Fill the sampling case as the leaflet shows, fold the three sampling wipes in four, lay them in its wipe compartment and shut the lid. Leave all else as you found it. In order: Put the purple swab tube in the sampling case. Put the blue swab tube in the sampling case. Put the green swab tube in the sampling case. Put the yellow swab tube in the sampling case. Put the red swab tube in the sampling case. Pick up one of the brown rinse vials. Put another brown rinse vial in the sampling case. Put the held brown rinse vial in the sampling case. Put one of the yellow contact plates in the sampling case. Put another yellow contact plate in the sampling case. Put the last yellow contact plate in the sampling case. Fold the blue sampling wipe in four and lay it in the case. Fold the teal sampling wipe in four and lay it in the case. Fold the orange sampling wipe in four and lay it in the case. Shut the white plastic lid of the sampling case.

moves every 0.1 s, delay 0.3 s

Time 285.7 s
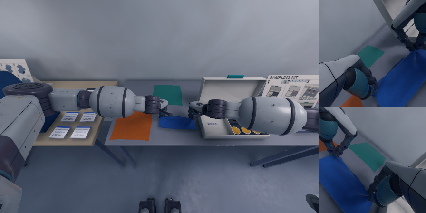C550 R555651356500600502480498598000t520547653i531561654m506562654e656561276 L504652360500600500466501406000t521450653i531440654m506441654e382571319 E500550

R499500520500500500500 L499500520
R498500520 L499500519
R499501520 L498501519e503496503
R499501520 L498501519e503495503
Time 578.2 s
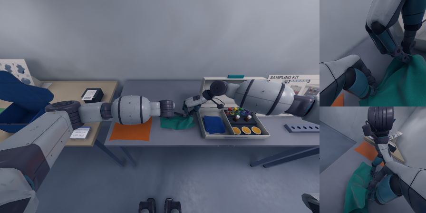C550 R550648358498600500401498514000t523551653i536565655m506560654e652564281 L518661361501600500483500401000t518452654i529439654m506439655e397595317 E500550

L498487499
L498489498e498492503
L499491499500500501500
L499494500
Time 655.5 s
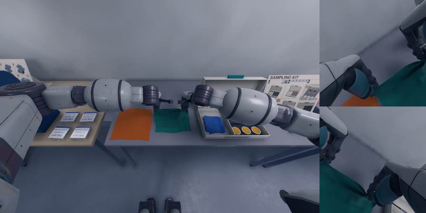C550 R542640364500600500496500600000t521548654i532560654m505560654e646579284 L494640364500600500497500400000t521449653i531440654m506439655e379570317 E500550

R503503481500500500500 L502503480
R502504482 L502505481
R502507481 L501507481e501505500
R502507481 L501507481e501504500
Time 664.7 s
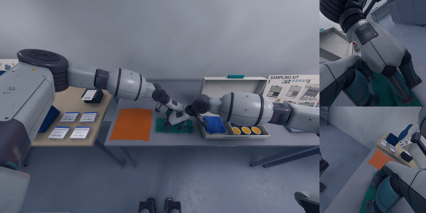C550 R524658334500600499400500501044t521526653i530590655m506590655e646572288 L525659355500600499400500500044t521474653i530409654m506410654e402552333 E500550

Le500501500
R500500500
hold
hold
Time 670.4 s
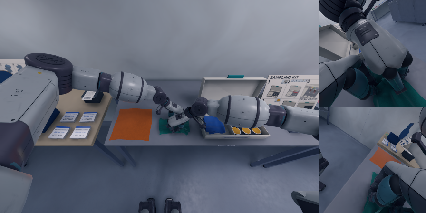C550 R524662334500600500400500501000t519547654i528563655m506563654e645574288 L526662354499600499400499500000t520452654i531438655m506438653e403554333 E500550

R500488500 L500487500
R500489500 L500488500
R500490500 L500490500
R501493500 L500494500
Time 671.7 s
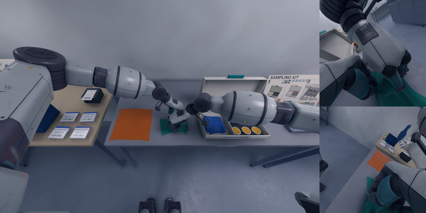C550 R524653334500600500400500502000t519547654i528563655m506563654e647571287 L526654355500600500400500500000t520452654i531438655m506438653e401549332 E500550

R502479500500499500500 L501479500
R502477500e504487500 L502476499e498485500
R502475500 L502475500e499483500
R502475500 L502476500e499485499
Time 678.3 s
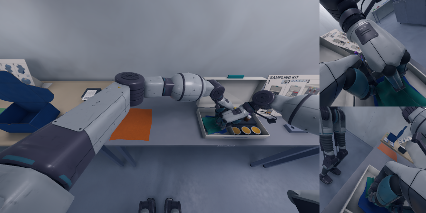C550 R602652334500600500400500500000t519547654i528563655m506563654e668553245 L602652355500600500400500500000t520452654i531438655m506438653e468573335 E500550

R503503500t505525490i500485493m500495496 L503503500t504475490i498515493m500504497e503510497
R503502500t503508496i501501499m500505499 Lt503492496i499498500m500494500e502508498
Rt502494499i502514501m500514500 Lt502507499i499488500m500486501
R500500500t502490500i502514500m500515501 Lt502511500i500484500m500485501
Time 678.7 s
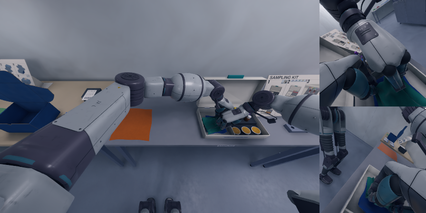C550 R602652334500600500400500500000t519547654i528563655m506563654e668553245 L603653355500600500400500500000t520452654i531438655m506438653e469576334 E500550

Rt502487501i501515499m500512501 Lt502514501i500483500m500488501
Rt501493501i500506499m500505501 Lt500508501i500493499m500495500
Rt500498500m500501500 Lt500502500i500500499m500499500
Ri500499500m500499500 Lm500501500
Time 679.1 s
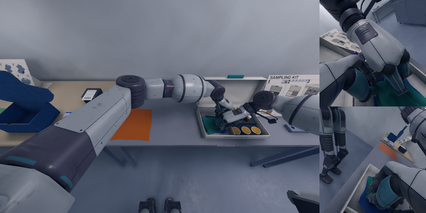C550 R603652334500600500400500500014t521542653i530575655m506576654e668553245 L603653355500600500400500500014t521458653i530425655m506424654e469576334 E500550

hold
hold
R500497500 L500497500e500502499
R500494500 L500494500e499505499
R500488499500500501500 L500488500e498506499
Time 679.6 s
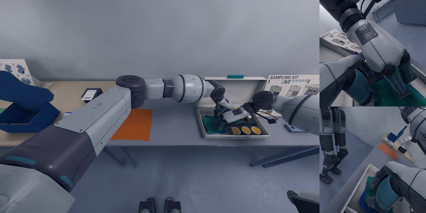C550 R603652334500600500400500500021t521537653i530579654m506578654e668553245 L603653355500600500400500500021t522463653i530422654m506422654e469576334 E500550

R499484499 L499484500e497501501
R496478500 L496477501
R492476499 L493476500
R488477499 L488477500
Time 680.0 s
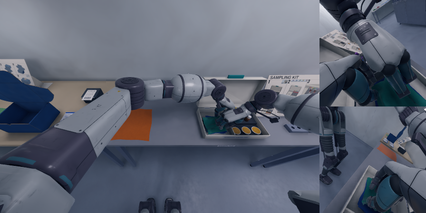C550 R602648334499600500400499500021t521537653i530579654m506578654e668552243 L603648355500600500400500500020t522463653i530422654m506422654e468577333 E500550

R483480500 L483480500
R483484501 L482484501
R485487501 L486488500
R490491500 L490492500
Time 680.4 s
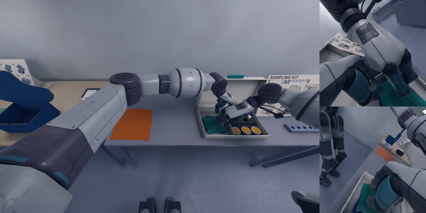C550 R597638334500600500400500500021t521537653i530579654m506578654e669550243 L598638355500600500400500500020t522463653i530422654m506422654e461573336 E500550

R494495499 L495494500
L498497500
R500500500
hold
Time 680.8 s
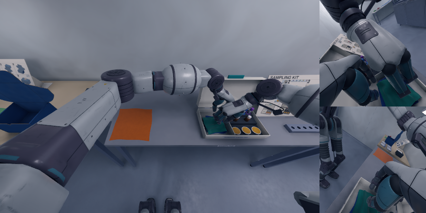C550 R593634334500600500400500500021t521537653i530579654m506578654e669550243 L594634355500600500400500500020t522463653i530422654m506422654e456571337 E500550

hold
R498499500500501500500 L495500500500499500500
R494499500500502500500 L490499500500498500500e489495502
R489499500500503500500 L480499500500496500500
R484498500500504500500 L472498499500494500500
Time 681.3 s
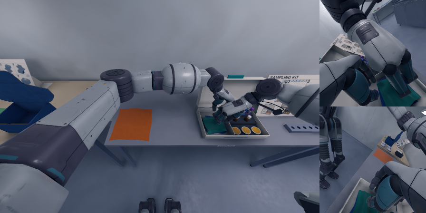C550 R592634334499600500400499500021t521537653i530579654m506578654e669550243 L593634355500600500400500500020t522463653i530422654m506422654e455571337 E500550

R478498499500505500500 L462499499500491500500
R472497499500506500500e499499507 L456497499500490500500e455494500
R467497498500508500500 L453497499500490501500e453493498
R463496499500510500500t500497500i500503500m500503500 L454497498499490501500e454496495
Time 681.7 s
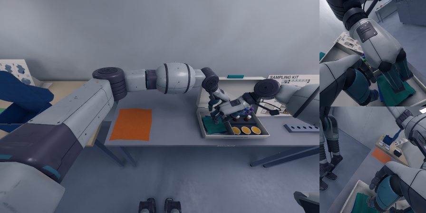C550 R587633334499600500400499505021t521537653i530579654m506578654e668550245 L583634355500600500400500492020t522463653i530422654m506422654e442569338 E500550

R462498498500511500500t500494500i500506500m500507500 L454498498499489500500e455498493
R463500498500512500500t500491500i500509500m500510500 L454498498500489500500t500503500i500497500m500497500e455498491
R463501497501513500500t500492500 L454499497500489501500t500506500i500494500m500493500e456500489
R464501498501513500500 L455500496499489501500t500509500i500491500m500490500e458501486
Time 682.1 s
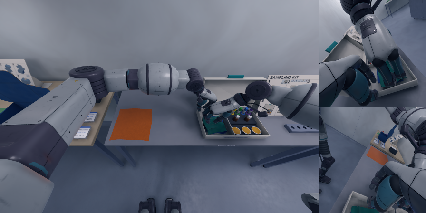C550 R572632334500600499402500518023t521536653i530580654m506580654e667551250 L563632354500600500403500476020t522463653i530422654m506422654e422567336 E500550

R466502498501513501500 L455502495499488500500t500508500i500492500e458502484
R468502498501514501500 L454503494500487500500e458503482
R468504497500514500500 L454505492500487501500e460505481
R469503498500514500500 L455502493500487501500e461503479
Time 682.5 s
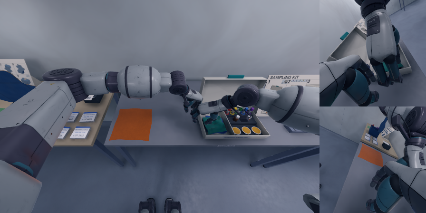C550 R556632333500600500407500537040t521528653i530588654m506588654e665554256 L543632353500600500408500460034t521469653i530415654m506414654e402568330 E500550

R469503498501514500500 L455503493500487501500e462503477
R469503498501514500500 L455504493500487501500e463503476
R469504498501514500500 L454505492499487501500e464503474
R470504498501514500500 L454504492499487500500e464501473
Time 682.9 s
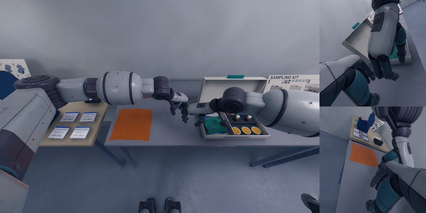C550 R542634332500600499417501556041t521527653i530588654m506589654e661559265 L523633350500600501418500442041t521473653i530411654m506411654e384570320 E500550

R469503498501513500500 L455503493500487500500e465500472
R469504498500513500500 L455504493500487501500e467500471
R469503498500514500500 L455503493500487501500e469498469
R469504498501514499500 L455504493500487501500e469497467
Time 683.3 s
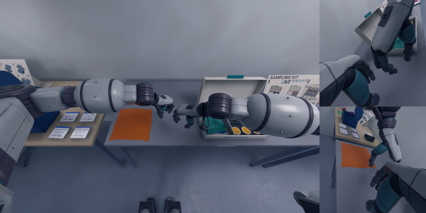C550 R529635331500600500431500572041t521527653i530588654m506589654e654568276 L503635347500600500432500427041t521473653i530411654m506411654e368571308 E500550

R469504498501514499500 L454504492500487501500e471496467
R468504498500514499500 L454504492500487500500e471494466
R467506498500513499500 L455504492500487500500e473493465
R466507497501513499500 L455504492500487501500
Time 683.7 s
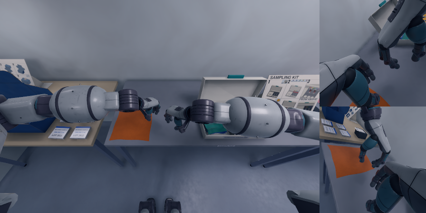C550 R515637331499600500447500585041t521527653i530588654m506589654e642579290 L483636344500600500448500415041t521473653i530411654m506411654e354570294 E500550

R465509496501514499500 L455506491500487501500
R464512496500513499500e449531525 L456509489499488500500
R464513496500512499500e449528522 L456510489500488500500
R464514496501512499500e449527517 L457511487500489501500
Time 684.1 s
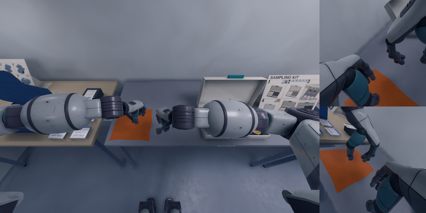C550 R500639330499600500466500594041t521527653i530588654m506589654e623592302 L463638341500600501466501406041t521473653i530411654m506411654e343567277 E500550

R465516495501511499500e450526512 L458513485500489501500
R467517495501510499500e453524509 L459515484500489500500
R474520495500507499500 L460516484500490500500
R481521497500505499500 L463517485500491501500
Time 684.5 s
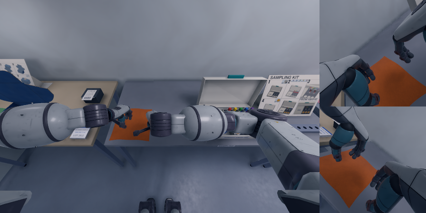C550 R485644328499600500485500599041t521527653i530588654m506589654e602604309 L444643335500600500483500401041t521473653i530411654m506411654e334562261 E500550

R490520499 L475521490500493501500
R498518499 L487525495
R501513500 L495521499500499500500
R501507500 L499514500
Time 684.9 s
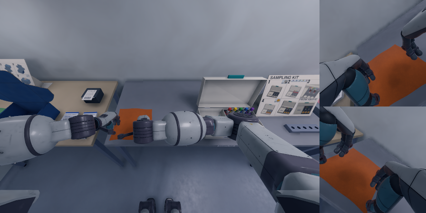C550 R474653327500600500495500600041t521527653i530588654m506589654e590611310 L427650329500600501498501400041t521473653i530411654m506411654e330559248 E500550

R500503500
L500502499
hold
hold
